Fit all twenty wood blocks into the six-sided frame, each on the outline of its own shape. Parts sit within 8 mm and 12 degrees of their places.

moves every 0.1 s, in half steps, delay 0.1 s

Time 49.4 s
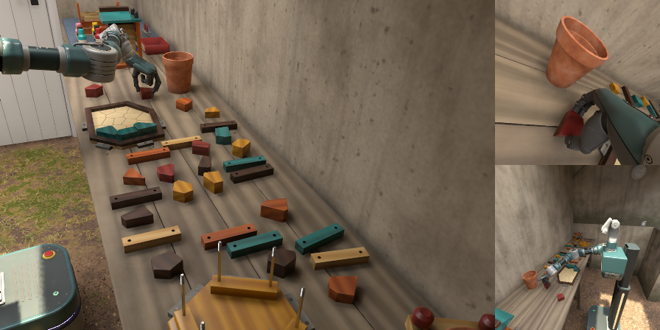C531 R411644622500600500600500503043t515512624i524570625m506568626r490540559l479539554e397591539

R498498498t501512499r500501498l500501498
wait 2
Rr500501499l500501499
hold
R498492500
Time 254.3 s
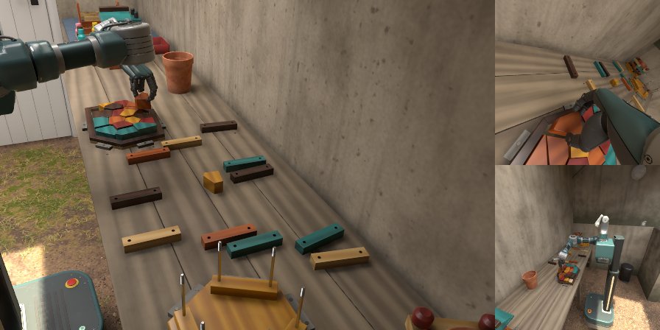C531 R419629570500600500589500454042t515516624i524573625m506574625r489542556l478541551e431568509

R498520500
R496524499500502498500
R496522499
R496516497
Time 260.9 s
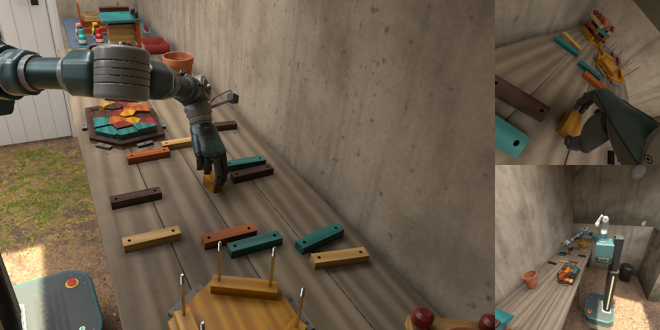C531 R485642473499600499543500410051t515511625i523577625m506577626r490541566l479539559e446558427

Rt500504500i500499500m500499500r500500499
Rt501509499i500498499m500497499r500500498l500500498
Rt501513499i500497500m500495499r500500497
Rt501511499i500496499r500500497l501500497
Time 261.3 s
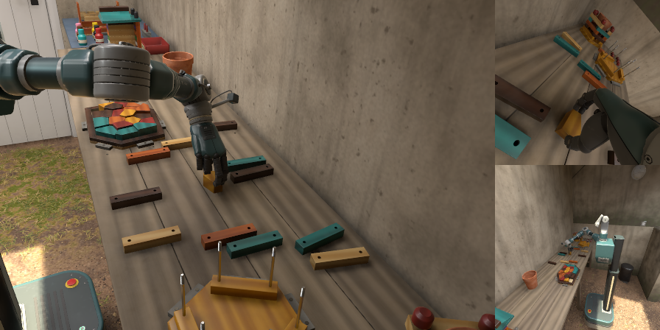C531 R485642473499600499543500410050t515512624i524577625m506577626r490540564l478539558e446558427

Rt500511499i500494499m500493498r500500497
Rr500500497l501501498
Rr500500497l501501498
R496496501t501511499m500494499l500500498
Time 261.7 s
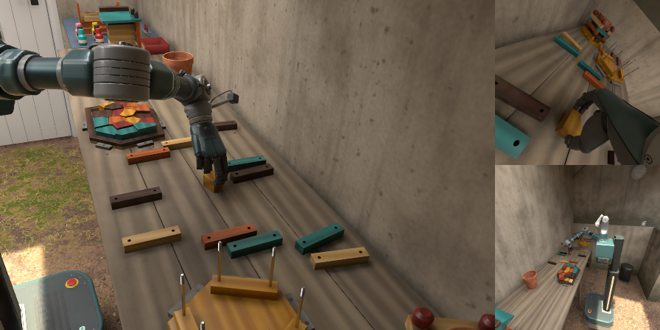C531 R485642473499600499543500410049t515512624i524576625m506576625r490540561l479540555e446558427

R496486501r500501497l500500498
R496470501
R493452505500494500500r500501497l500501498e493474495
R483442513500484500500
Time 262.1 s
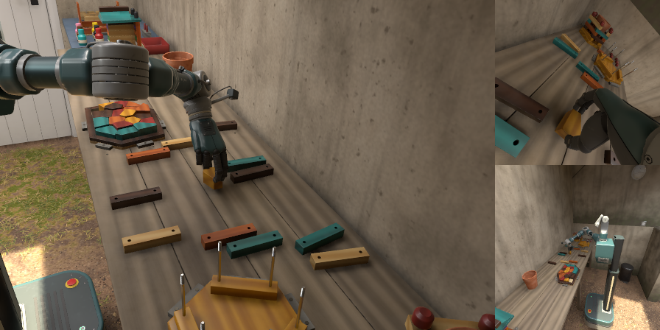C531 R484637473500600499545500410049t515512624i524576625m507576625r490541558l479540553e445556426

R466442528500468500500
R449450543500454500500i499495500r500501499l500501499
R436466557500444500500
R429480566498438500500e498482510
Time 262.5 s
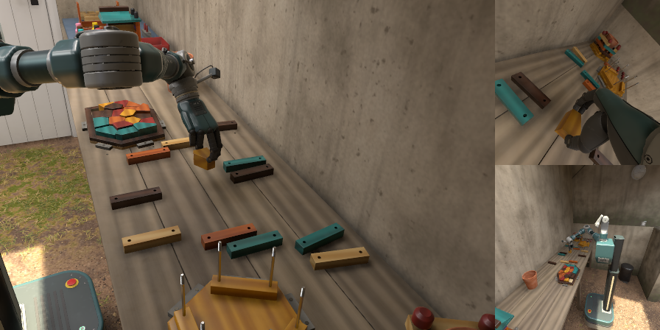C531 R475627482500600500570500428049t515512624i524576626m507576625r490542556l478542551e443550424

R424490571498438500500e501480514
R421490573500438500500e503484519
R422492571500438502500e505492519
R422492569500436502500e504490523
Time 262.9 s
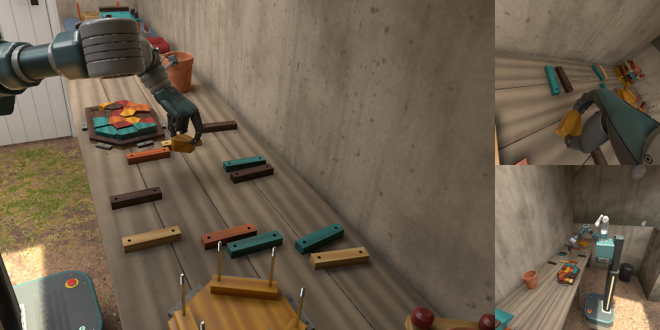C531 R461625495500600499592500461049t515512624i524576626m507576625r490542556l478542551e443547427

R422494571500436500500e505488527
R422494571502438500500e504488531
R422494571502438500500e504490535
R422496571500438500500e505490538
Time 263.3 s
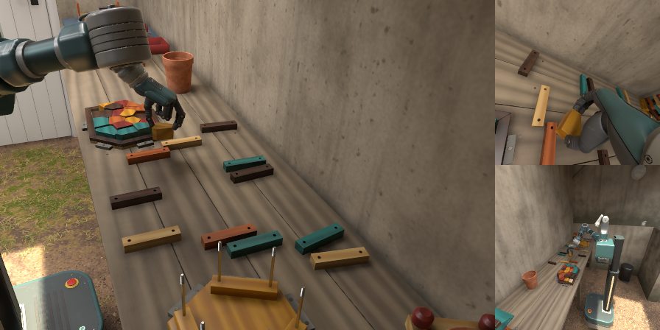C531 R443623511500600499599500512049t515512624i524576626m507576625r490542556l478542551e445544436

R422498571500438500500e506496542
R422498571500438502500e507496540
R424500571502438502500e504494543
R422502571502438502500e504498545
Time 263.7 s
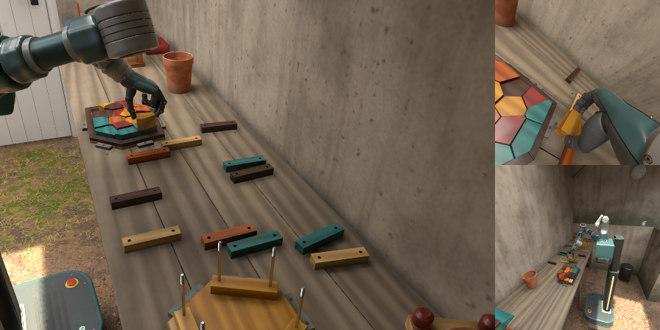C531 R427623526500600499583501555049t515512624i524576626m507576625r490542556l478542551e446542447

R422502571500438500500e503500551
R422502571500438500500e500498555
R424502571502438500500e498500555
R424504571502436500500e498504557
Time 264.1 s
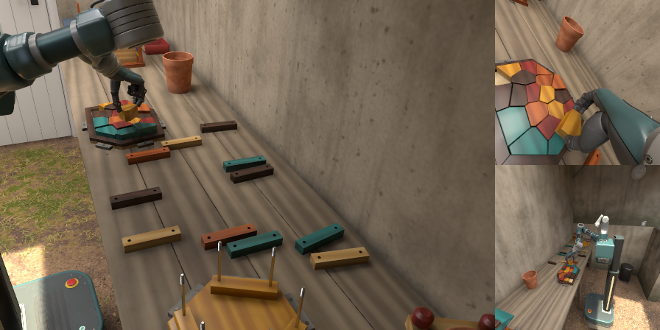C531 R411624541500600499550501586049t515512624i524576626m507576625r490542556l478542551e445541460

R424506571500436500500e494504562
R424508571500438502500e489502567
R424508571502438502500e483500570
R424506571502438500500
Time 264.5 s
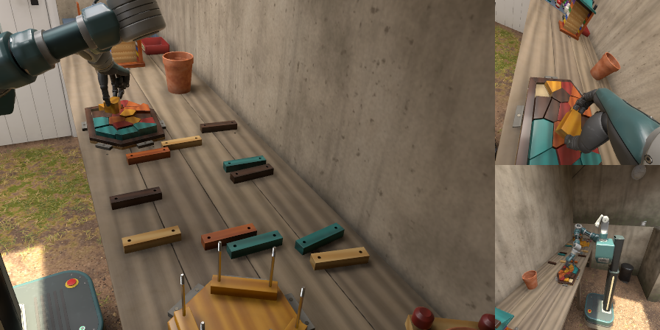C531 R395625556500600499506501600049t515512624i524576626m507576625r490542556l478542551e443541475

R424508571502438500500
R428508570500440500500
R440510560500446502500e476516565
R453510546502454502500e491538545
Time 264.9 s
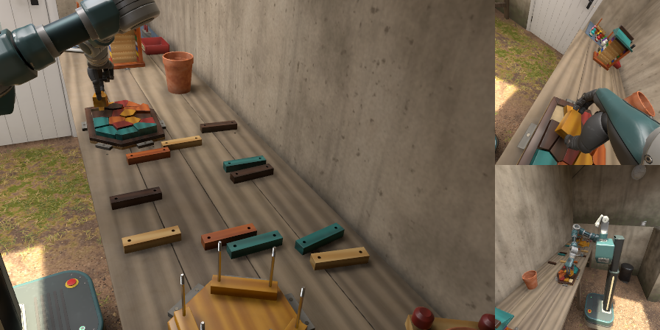C531 R381627570501600499463501593049t515512624i524576626m507576625r490542556l478542551e436541491

R471510525502470502500
R486508512502484500500
R493506503
R496502501500498500500
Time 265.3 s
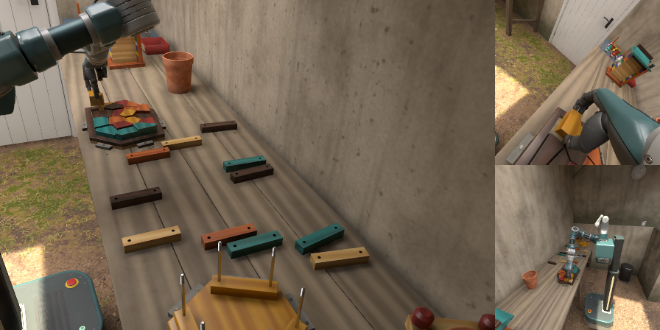C531 R377629573500600500449500586049t515512624i524576626m507576625r490542556l478542551e436546495

hold
hold
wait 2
R500500498
R500502498
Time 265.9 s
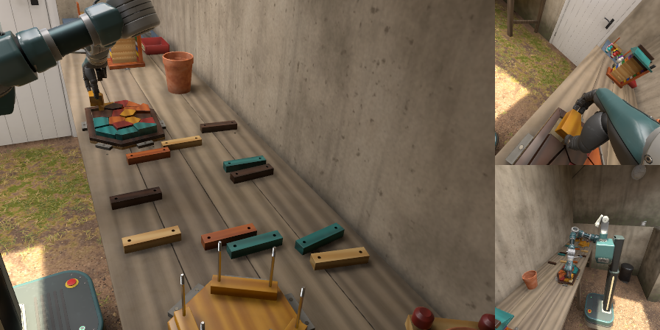C531 R377629574499600499449500586049t515512624i524576626m507576625r490542556l478542551e436546495

hold
hold
hold
R496504499
R496508499500498500500
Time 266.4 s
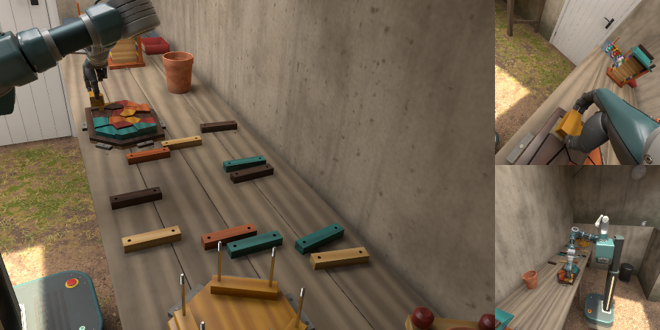C531 R377629573500600499449500586049t515512624i524576626m507576625r490542556l478542551e436547495

R496516499
R498520500
R498520500
R500518498
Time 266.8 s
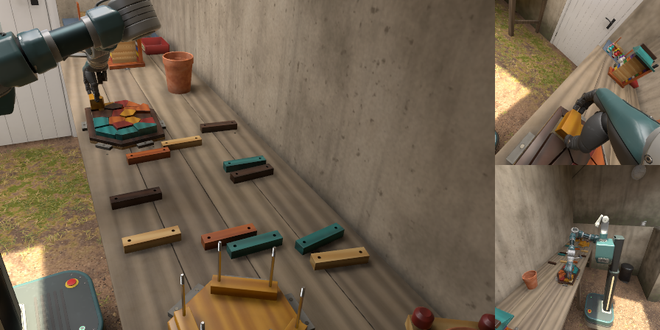C531 R377633573499600499448500586049t515512624i524576626m507576625r490542556l478542551e437549496

R500514498
R500512498
R500512498
R498512500
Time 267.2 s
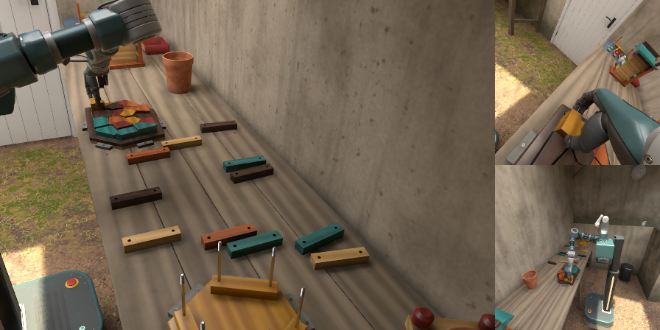C531 R377636573499600499448500586049t515512624i524576626m507576625r490542556l478542551e437551496

R498512500
R498512500e499504504
R498512500e497502506
R498510500
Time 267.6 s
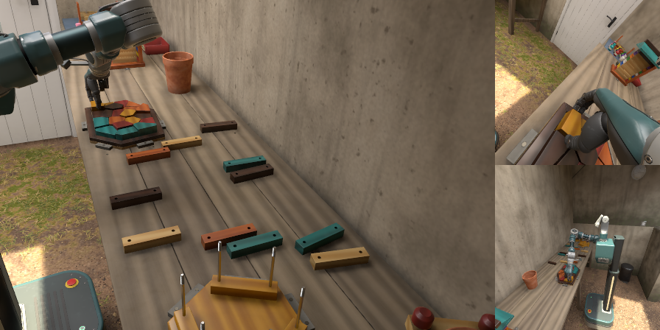C531 R378639573499600499448500586049t515512624i524576626m507576625r490542556l478542551e437552497

R496506499
hold
hold
hold
hold
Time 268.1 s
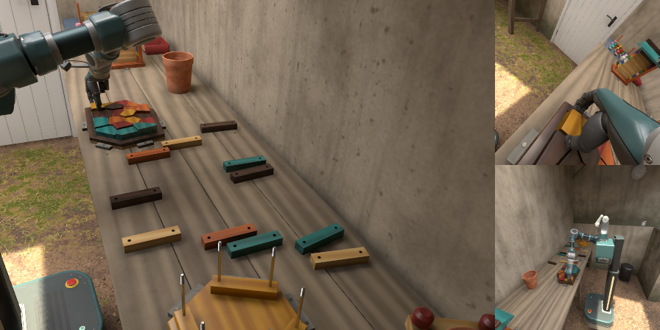C531 R377640573499600499448500586049t515512624i524576626m507576625r490542556l478542551e437552497

R496502499
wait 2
Rt500508499i499496499m500496499
R496500499500498500500t500503500i500499500m500499500
Rt500499500i500501500m500501500
Rt500499500i500502500
Rt500498500i500502500m500502500
R498496500t500498500i500503500m500503500
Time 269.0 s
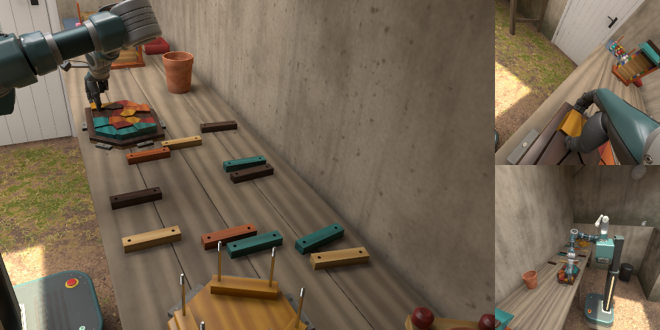C531 R377640573499600499448500585053t515510624i523578626m507578626r490542556l478542551e437552497

R498488500500502500500t500497500i500503500m500504500
R500476500t500499500i500505500m500505500r500500503l501498502
R507458497t500502500m500503500r500499504l501497503
R517440495i500502500r500497505l500498505
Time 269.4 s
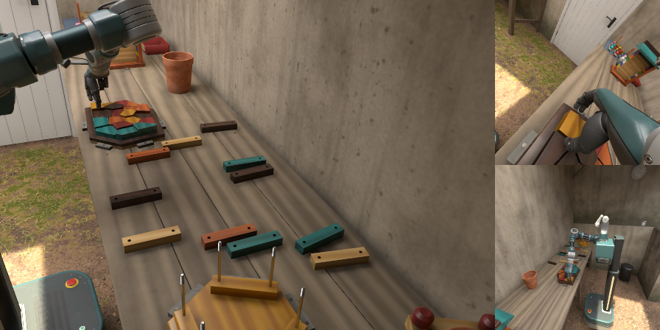C531 R378635573499600499448500586060t515508624i524583626m507583626r490542559l479540553e437550495

R541428489r500499505
R564426484r500500504l501500503
R587430480r500501503l501500502e533500423
R598442478r500500502e531510422
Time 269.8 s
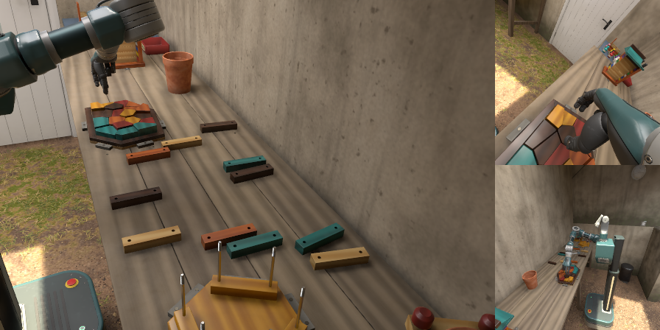C531 R391620570499600500448500586058t515510624i524583626m507583626r490541564l479539557e442547482

R602460476r500500502l500500502
R598480478
R585492481498498498500
R564498486
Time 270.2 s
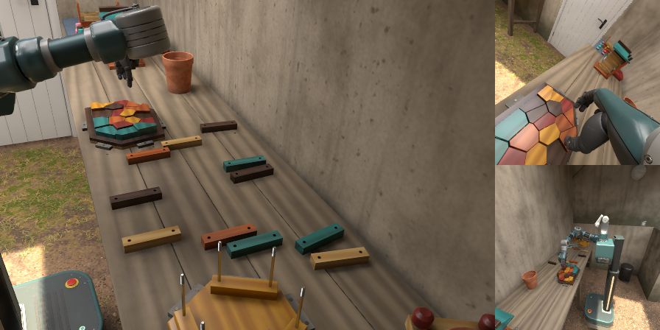C531 R412614565499600499448500585058t515510624i524583626m507583626r490541566l479539559e448552469

R538500493
R517500497
hold
R500500500
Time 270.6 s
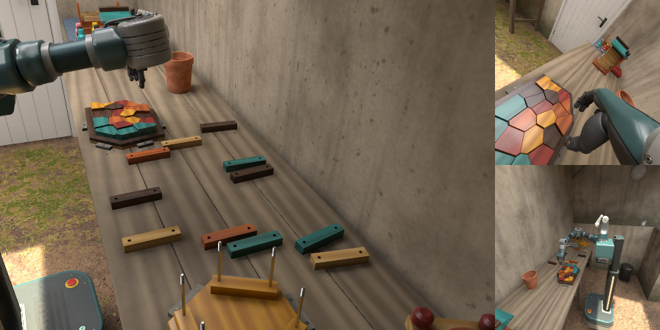C531 R417614564500600499448501585058t515510624i524583626m507583626r490541566l479539559e448554466

Re500496500
hold
R496500501
hold
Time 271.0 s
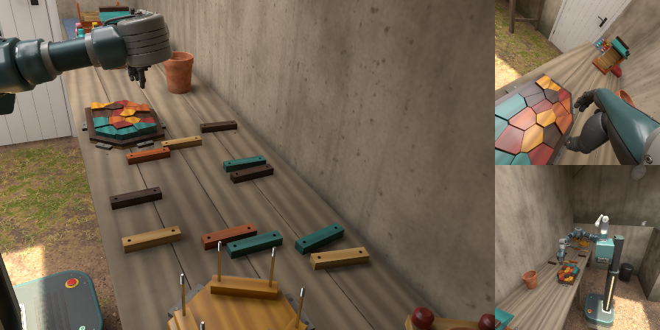C531 R417615564500600499448501585058t515510624i524583626m507583626r490541566l479539559e448554466

hold
hold
R497498504
hold
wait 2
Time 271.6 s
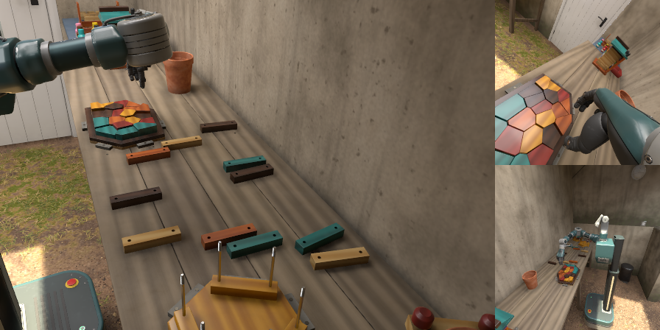C531 R417614564500600499448501585058t515510624i524583626m507583626r490541566l479539559e448553467

R496500499
hold
hold
hold
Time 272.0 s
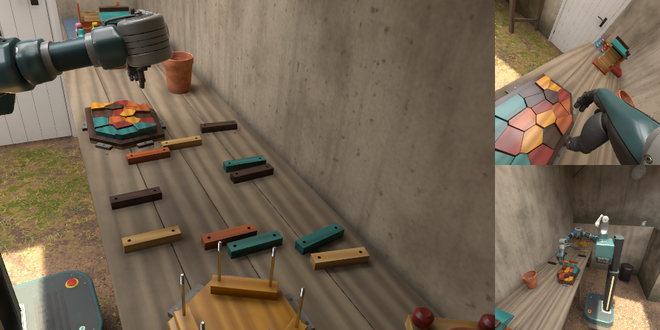C531 R417614564500600499448501585058t515510624i524583626m507583626r490541566l479539559e448553466

hold
hold
hold
hold
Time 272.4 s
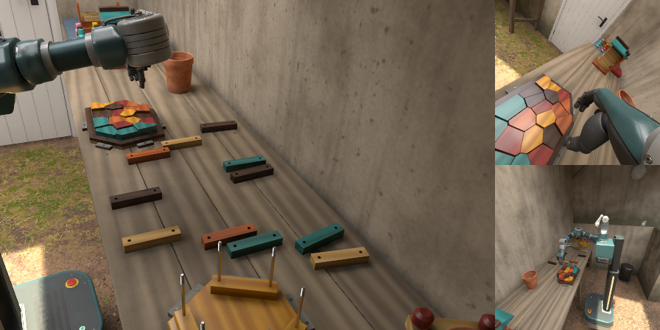C531 R417614564500600499448501585058t515510624i524583626m507583626r490541566l479539559e448553466

done
